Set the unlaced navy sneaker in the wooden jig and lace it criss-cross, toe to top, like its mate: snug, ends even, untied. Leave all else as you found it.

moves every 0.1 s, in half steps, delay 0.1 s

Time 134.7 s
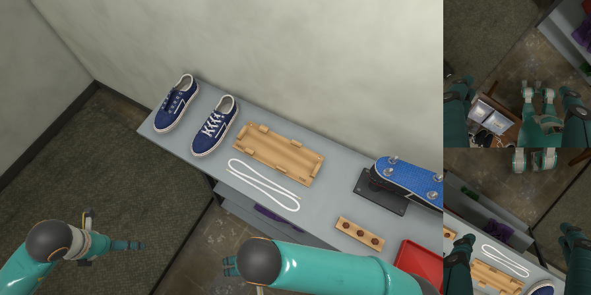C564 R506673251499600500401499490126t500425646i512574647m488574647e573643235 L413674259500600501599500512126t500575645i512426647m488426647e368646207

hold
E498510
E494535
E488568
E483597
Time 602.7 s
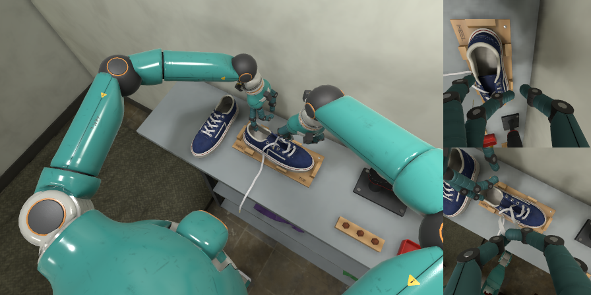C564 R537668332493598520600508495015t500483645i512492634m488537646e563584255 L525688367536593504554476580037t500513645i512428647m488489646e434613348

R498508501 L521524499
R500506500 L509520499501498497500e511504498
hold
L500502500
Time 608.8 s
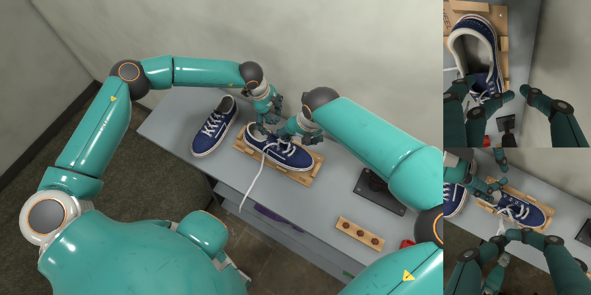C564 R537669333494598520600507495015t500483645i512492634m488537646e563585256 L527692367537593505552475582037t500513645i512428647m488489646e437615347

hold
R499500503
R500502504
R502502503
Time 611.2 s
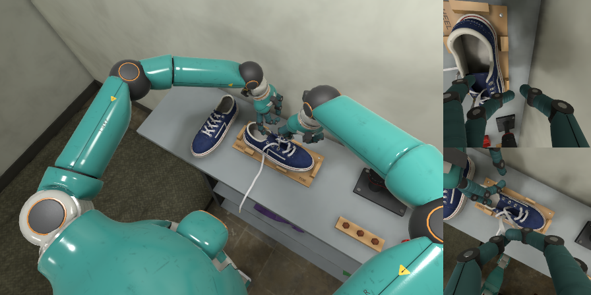C564 R538671335494598520600507495015t500483645i512492634m488537646e563587257 L527692367537593505552475582037t500513645i512428647m488489646e437615347

R501502497
hold
hold
hold
hold
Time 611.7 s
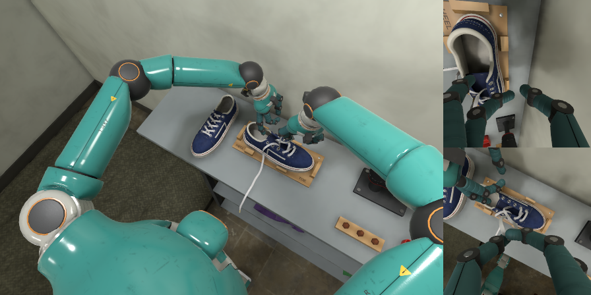C564 R539671334494598520600507495015t500483645i512492634m488537646e563587257 L527692367537593505552475582037t500513645i512428647m488489646e437615347

hold
hold
R498500501
hold
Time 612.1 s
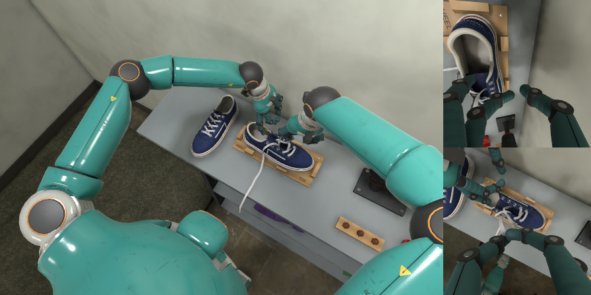C564 R539671334494598520600507495015t500483645i512492634m488537646e563587257 L527692367537593505552475582037t500513645i512428647m488489646e437615347

hold
hold
R499500503
hold
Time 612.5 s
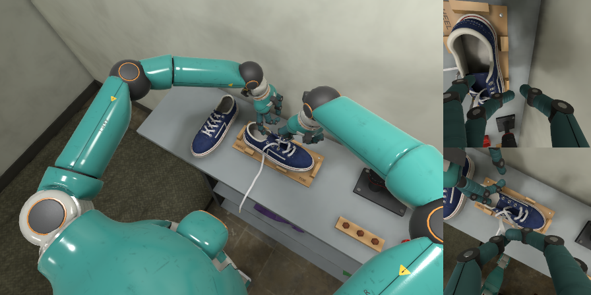C564 R538671334494598520600507495015t500483645i512492634m488537646e563587257 L527692367537593505552475582037t500513645i512428647m488489646e437615347

hold
hold
hold
hold
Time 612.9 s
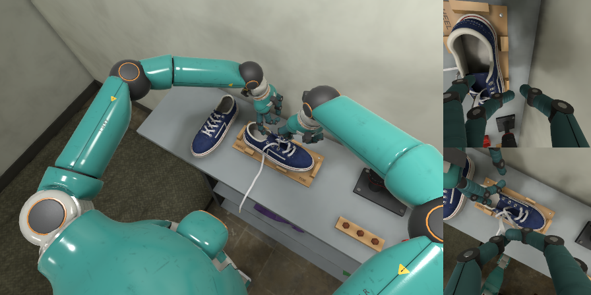C564 R538671335494598520600507495015t500483645i512492634m488537646e563587257 L527692367537593505552475582037t500513645i512428647m488489646e437615347

hold
R499500498
hold
hold
hold
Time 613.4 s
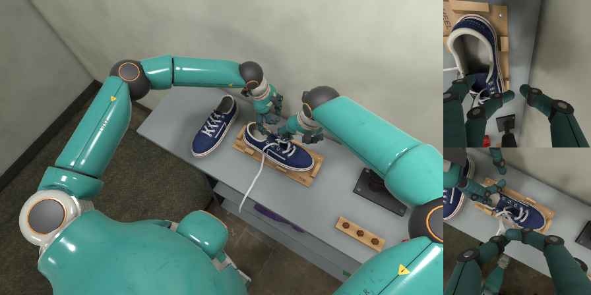C564 R538671335494598520600507495015t500483645i512492634m488537646e563587257 L527692367537593505552475582037t500513645i512428647m488489646e437615347

R501498497
hold
R500500500
hold
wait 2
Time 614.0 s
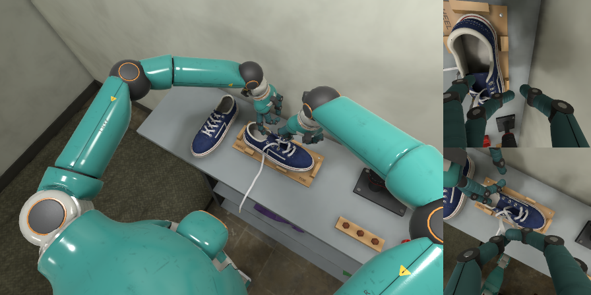C564 R538671334494598520600507495015t500483645i512492634m488537646e563587257 L527692367537593505552475582037t500513645i512428647m488489646e437615347

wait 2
L504504500
L509508499
R501502497 L515514498
R501504497 L521518499
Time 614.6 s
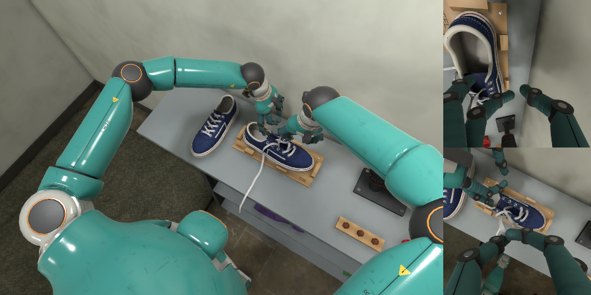C564 R538671334494598520600507495015t500483645i512492634m488537646e563587257 L529694367537593505552475582037t500513645i512428647m488489646e439617346

R500504500 L519522497
R500506500 L515522498
R500508500e497500502 L509522499
R500512500e498500504 L503520501
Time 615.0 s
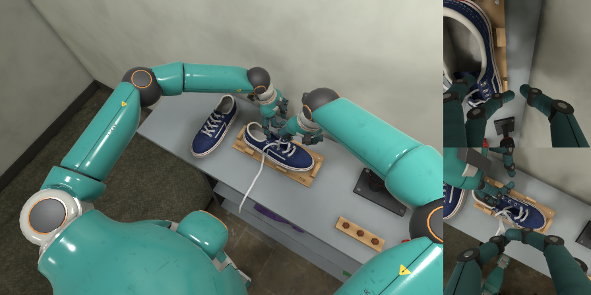C564 R538672334494598520600507495015t500483645i512492634m488537646e563587257 L532698367537593504552475582037t500513645i512428647m488489646e442620345

R501512502e498502504 L501518502
R500514500 L500520500
R501506502 L501508502
R501510497 L499510498
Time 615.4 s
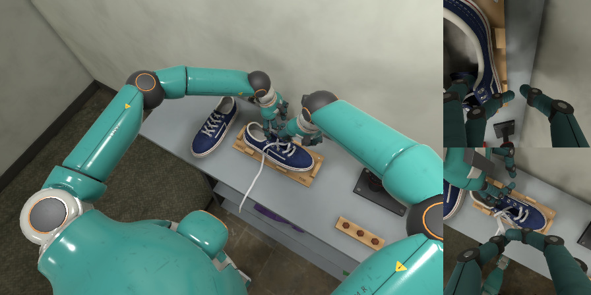C564 R538675334494598520600507495015t500483645i512492634m488537646e563588258 L533702367537593505552475582037t500513645i512428647m488489646e443623344

Li500499500
R500500500 Li500500501
Li500501501
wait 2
Li500501500
Li500500499
L501500502500500500500i500498498
hold
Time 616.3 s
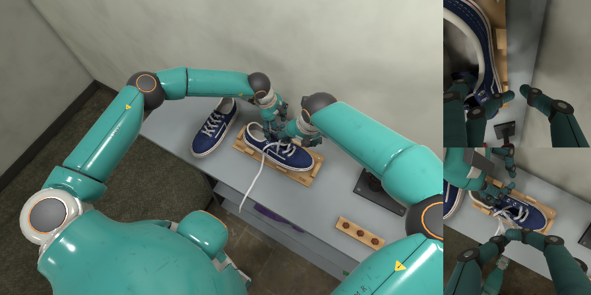C564 R538676334494598520600507495015t500483645i512492634m488537646e563588258 L533703367537593504552475582037t500513645i512428647m488489646e444623344

L500500500
Li500499500
Li500503502
R500498500 L500496500
L500492500
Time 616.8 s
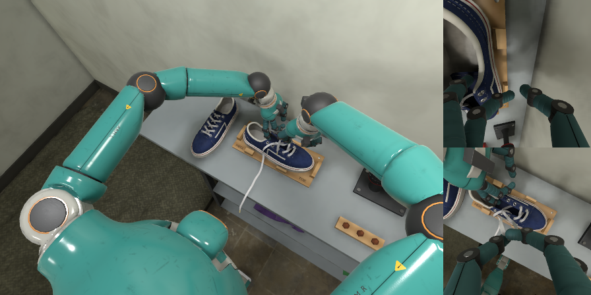C564 R538676334494598520600507495015t500483645i512492634m488537646e563588258 L533702367537593504552475582037t500513645i512427646m488489646e444623344

R500494500 L500486500i500503502
R500490500 L498482501i500500501
R500488500 L492474503i500499499
R500486500 L488470503
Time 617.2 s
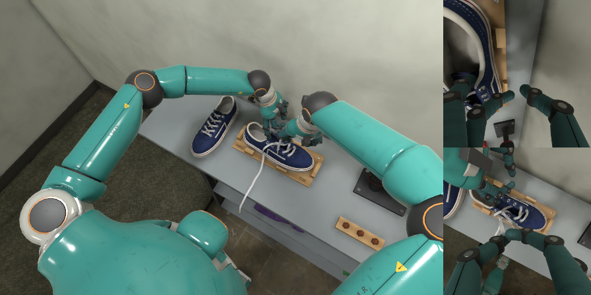C564 R538674334494598520600507495015t500483645i512492634m488537646e563587258 L532699367537593504552475582036t500513645i512429648m488489646e442620345

R500484500 L485470502i500499499
R500486500 L485476502
R500488500 L488482503
R501490502 L488488503
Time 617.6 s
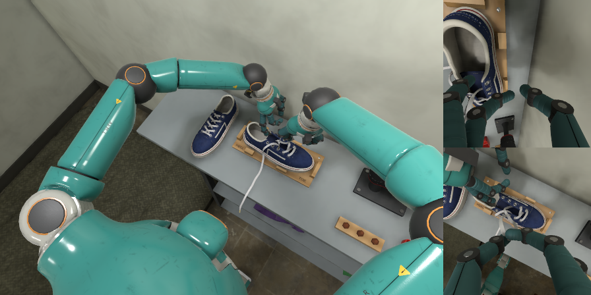C564 R538671334494598520600507495015t500483645i512492634m488537646e563586257 L529693368537593505552475582037t500513645i512428647m488489646e438616346

R501494502
R500496500 L498498501
hold
hold
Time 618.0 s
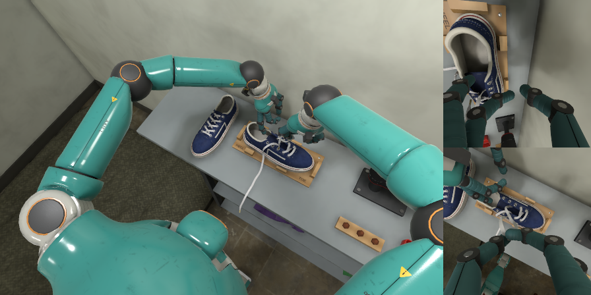C564 R538669334494598520600507495015t500483645i512492634m488537646e563586257 L528692368537593504552475582037t500513645i512428647m488489646e437616347

hold
hold
hold
hold
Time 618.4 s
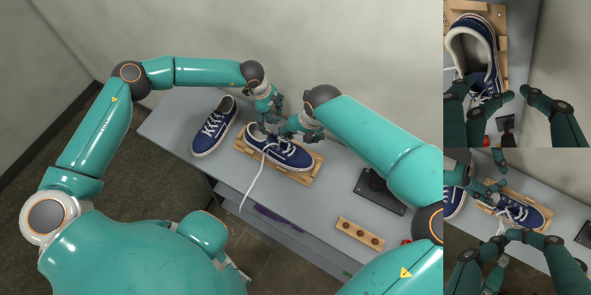C564 R538669334494598520600507495015t500483645i512492634m488537646e563586257 L528692368537593504552475582037t500513645i512428647m488489646e438616347

hold
hold
hold
hold
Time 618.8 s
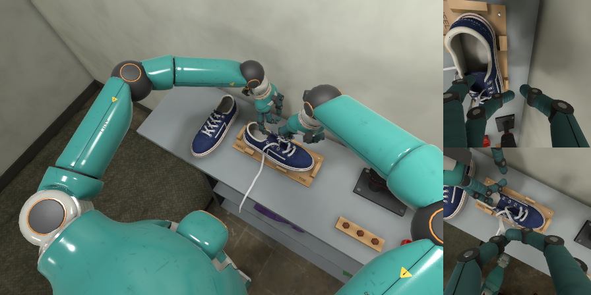C564 R538670334494598520600507495015t500483645i512492634m488537646e563586257 L528692368537593504552475582037t500513645i512428647m488489646e438616347

hold
hold
hold
hold
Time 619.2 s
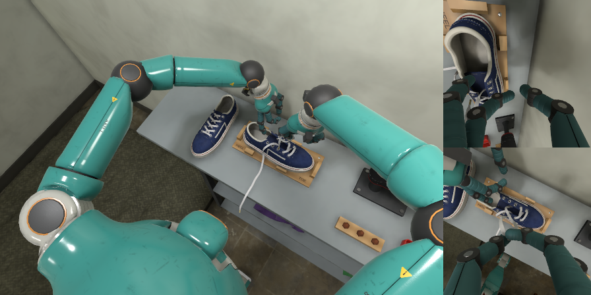C564 R538670334494598520600507495015t500483645i512492634m488537646e563586257 L528692368537593504552475582037t500513645i512428647m488489646e438616347

hold
hold
R498502501
hold
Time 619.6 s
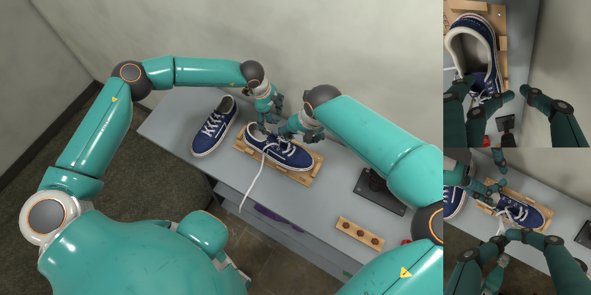C564 R538670334494598520600507495015t500483645i512492634m488537646e563586257 L528692368537593504552475582037t500513645i512428647m488489646e438616347

R501504502
R501504502
hold
R498504501
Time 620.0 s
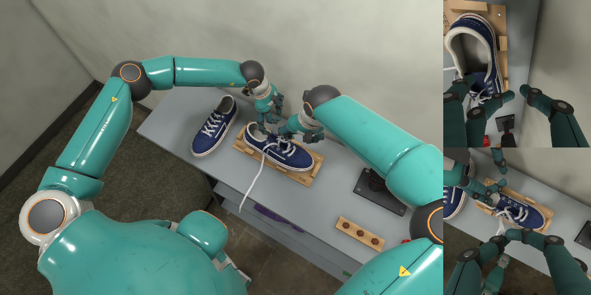C564 R538670334494598520600507495015t500483645i512492634m488537646e563586257 L528692368537593504552475582037t500513645i512428647m488489646e438616347

R499504503
R499504503
hold
R500502500
